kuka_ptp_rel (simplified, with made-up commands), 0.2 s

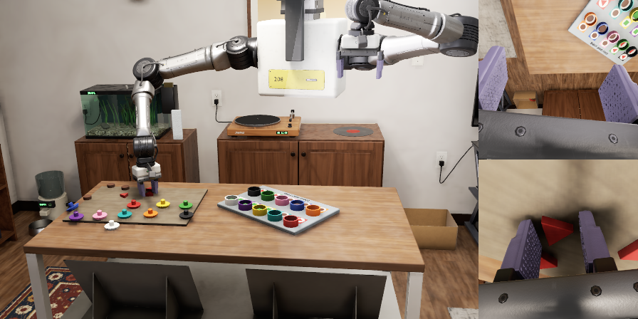R joints 55 76 -103 97 -108 45 -25, 342 -507 29, 0 0 -100, 81 -58 0, 40. L joints 107 57 -84 113 107 -105 59, 448 280 502, 0 0 -100, 0 -100 0, 94. Torso joints 716. Base. Camera 1875 496 705, -88 -36 -30, -37 93 -3

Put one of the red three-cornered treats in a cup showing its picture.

R: GRIP(21.4)
